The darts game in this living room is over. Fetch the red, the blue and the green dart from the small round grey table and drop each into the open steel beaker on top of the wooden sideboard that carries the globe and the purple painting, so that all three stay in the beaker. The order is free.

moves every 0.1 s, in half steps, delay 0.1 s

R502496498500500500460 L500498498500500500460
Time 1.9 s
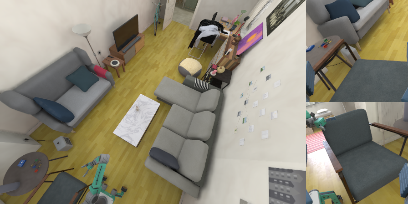C562 R306921207423507437444541572116e393846246 L222940072484507599596523514116e245868000

R494498497502500498460 L497492495496498499460
R485500493505502495460 L490484490490496496460
R467502488510504488500 L475470482481490493500
R450502485515506480500 L464458474469486491500
R434502485523508473500 L455450466460480487460
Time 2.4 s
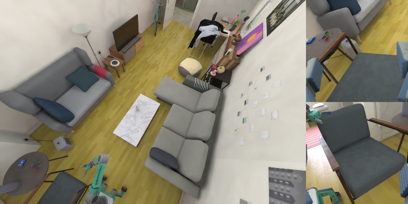C562 R300922206423515439448541575116e392845246 L219936069480518596596521516087e248865000

R423500485527512470500 L451446463454474484460
R431496488527514472500 L458454471460472485466
R448492493522514477460 L471466477472474487500
R462490498517514483460 L479476478479476490500
R466488498517512485464 L479476480483476493500
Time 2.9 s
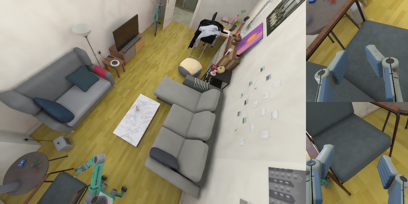C562 R283922203424544453466534587059e384839246 L208925062465550579594516531028e263861000

R466484498517514485500 L480476485487472494500
R465476500519518485500e525570510 L480476486491464492500
R470470507523522484500e509554508 L480476485497458493500
R471458515527530484500e483510505 L478472484503450494500
R469446515526534488500e461474502 L477472482507442495500
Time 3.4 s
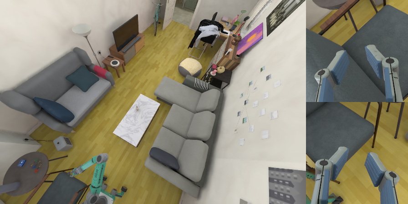C562 R274917203426562474485522596028e386849248 L203920058447559560581514558028e265863000

R474438512526534492500e450458496 L476470484511438498500
R477442506523528494500e446454493 L479474482511436498500
R469454493519520497500 L479474482509436497500
R459468479512510500500 L479474482509438495500
R451484467508500501500 L481476483509444495500
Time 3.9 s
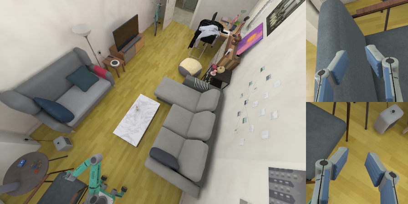C562 R265903203427569506510502599028e369837246 L196912053422558524533505594028e254860000

R451494463504494503500 L484478485507452497500
R461498467501492504500 L490482488504464499500
R473500477 L495488493502476498500
R490498488 L499494496502486498500
R499496496500498502500 L500496500500496500500
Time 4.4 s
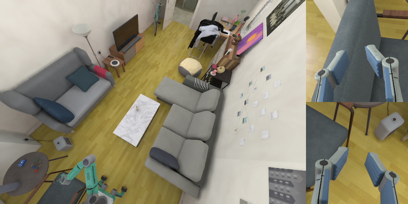C562 R255903197426567505506500600028e357834243 L193909051419559504505500600028e247857000

L502496500
hold
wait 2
R504496501 L504496501
L504494501
hold
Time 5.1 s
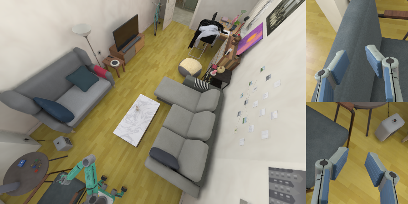C562 R255903196426567504505500600028e357834243 L193909051419559503504500600028e247857000

hold
hold
B500497500
B499490502
B497479504
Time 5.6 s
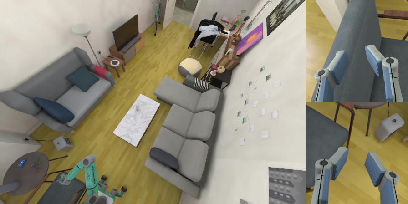C562 R255902197426567504505500600028e357834243 L193909051419559503504500600028e247857000

B496467505
L509490510 B496457506
R508500512 B495449508
B494443509
B493438510
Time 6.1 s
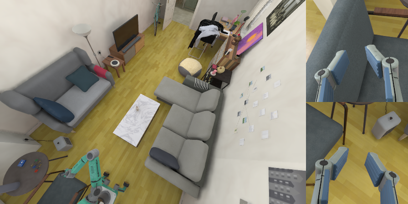C562 R263903213426567502503500600028e365835260 L204909066419559501502500600028e258856000

B493435511
B493432511
B493432511
B493433511
B493436510
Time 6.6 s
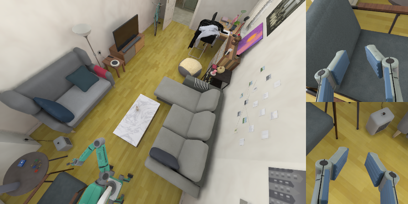C562 R278903243425567499499500600028e377835297 L225908093419559498497500600028e284856014

B494440510
B495447509
B495455507
B496464505
B497474504
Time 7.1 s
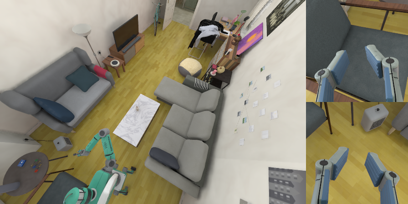C562 R286903264425567497496500600028e382834317 L238908112419559495494501600028e298857032

B498484503
B500492501
B507491501
B517480502
B526467503
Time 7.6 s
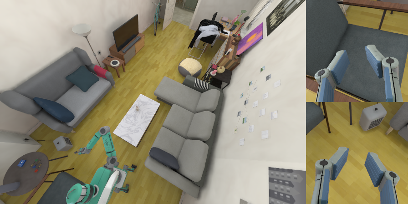C562 R285902269426567497495499600028e382834328 L238909117419559495493499600028e301857042

B532457504
B534454504
B533458504
B527467503
B518479502
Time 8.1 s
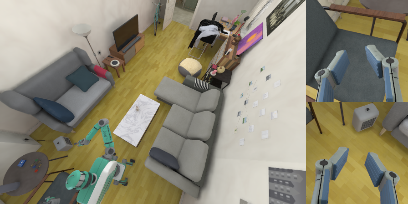C562 R276903296426567495494501600028e374835350 L231908143419559493492501600028e294856064

B508492501
B505500501
B509500502
B517496503
B524492504
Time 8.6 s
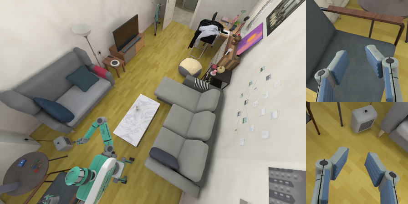C562 R271902297425567495493499600028e366834356 L227909144419559493491500600028e292857069

B531489505
B538487506
B544487507
B550487508
B555486509
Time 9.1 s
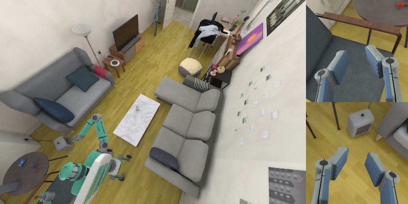C562 R253903308426567493491500600028e350834367 L212908154419559491490500599028e279856078

B559485510
B563483511
B566482511
B569481511
B570481511
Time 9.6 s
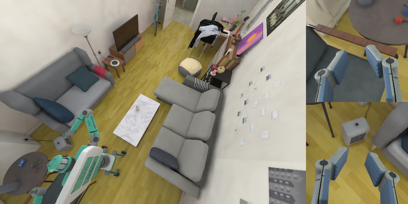C562 R220903320426567491487500599028e315834383 L185909165420559488486500599028e256857092

B571481512
B571481512
B571482512
B570482511
B568482511
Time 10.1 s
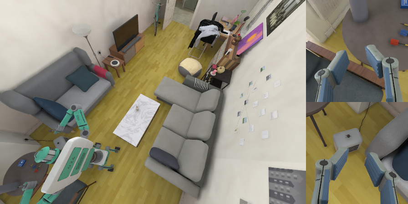C562 R178903335427567487482500598028e266834403 L150909178421559485481500598028e222857109

B564482511
B560483510
R504496499500500500500 B557484509
B552486509
B546488508
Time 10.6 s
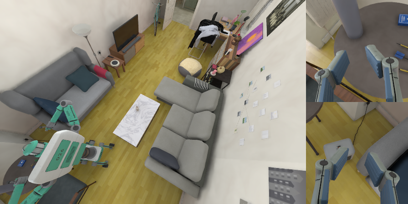C562 R148903344427567484479500598028e238834414 L126909187421559482478500597028e202857119

B541489507
B535491506
B528493505
B520494503
B513496502
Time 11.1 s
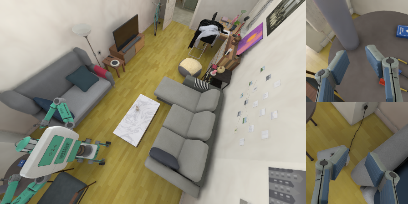C562 R128903349428567483477500597028e214834422 L109909191422559480476500597028e186857126

B506498501
B502497504
B500493513
B501487525
B503480536
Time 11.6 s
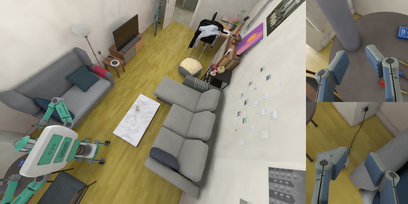C562 R124902348428567481474500597028e208834424 L110909190422559478473500596028e186857128

B504473545
B505468555
R503498509 B506465563
B507462570
B508459575
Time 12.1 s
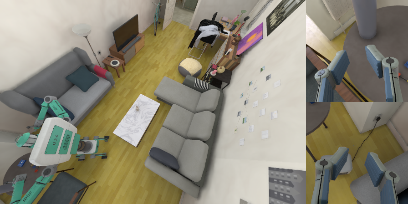C562 R111903339433567467456500590028e182835430 L127908181428559463455500589028e211856134

B509457579
B509456580
B508456580
B508456579
B508458577
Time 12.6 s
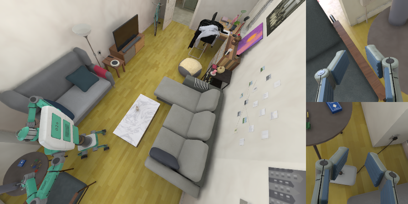C562 R094903319447567448430500572028e129834425 L159909174443559443429500571028e257857157

B508460572
B507464566
B505468558
B504473549
B503478540
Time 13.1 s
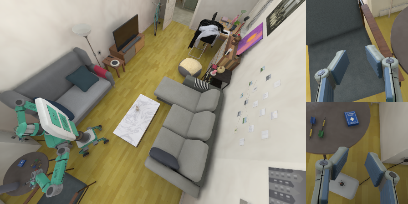C562 R086903302459567438416500555028e100834415 L181909175457559432416500554028e279857177

B503484530
B502490518
hold
hold
L502500500 B500500500
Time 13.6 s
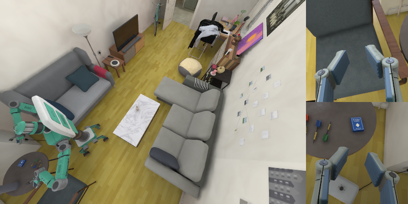C562 R084903296464567435412500548028e087834407 L189909176462559429412500547028e288857188

L493506507
L479516517500498500500
L459532528500496500500
L443546537500494500500
L427560548502494498500
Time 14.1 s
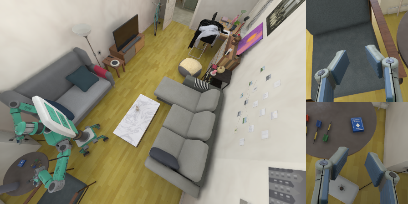C562 R085902296464567435412500548028e087834408 L183914180463559428411500545028e279857187

L417568557502494498500
L415572559502492500500
L415574559502492500500
L415574559502494500500
L413572558502494500500
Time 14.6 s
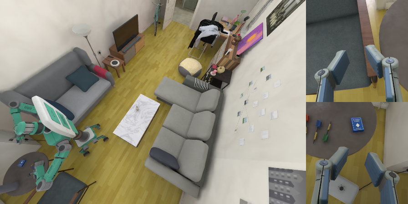C562 R085903296464567435412500548028e087834408 L161934194469560427408500539028e244865187

L415572559502492500500
L415572559502492500500
L415572557502494500500
L416572555502494500500
L418572553502494500500
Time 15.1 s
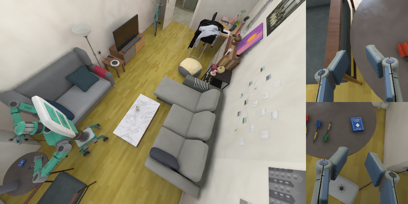C562 R084903296464567435412500548028e087834408 L137954209475562425405500532028e214881202

L420572551502494500500
L430568545502496500500
L443564537
L459552526
L475540516
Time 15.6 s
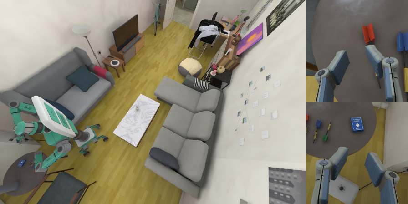C562 R084903296464567435412500548028e087834408 L119973222479563425404500527028e196896225

L487524506
L496512501500500500500
L498502498
hold
hold
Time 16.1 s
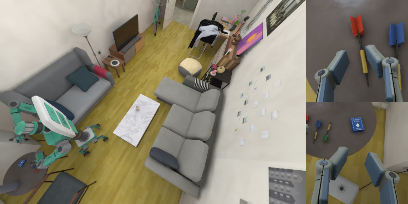C562 R084903296464567435412500548028e087834407 L115978223479563425404500527028e193901233

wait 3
L504496499
hold
hold
L502496498
hold
hold
L502502502
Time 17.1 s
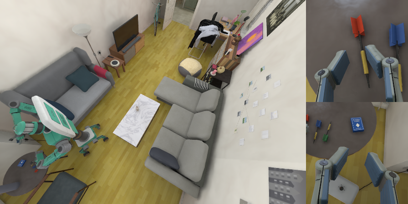C562 R084903296464567435412500548028e087834407 L116978223479563425404500527028e194901233

L500506502
L499508504
L497506504502500500500
L497506504
L497506504
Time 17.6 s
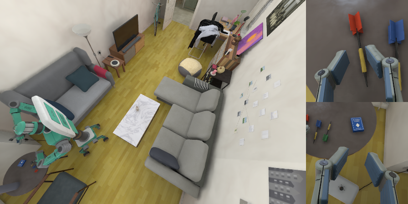C562 R084903296464567435412500548028e087834407 L115980224479563425404500527028e193902235

L499506504
L500506502
L502508502
L502508500
L502508500
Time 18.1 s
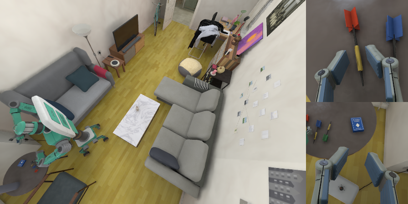C562 R084903296464567435412500548028e087834407 L114983224479563425404500527028e193904237

L502506500
L502506500
L502508498
L504510501
L502496500
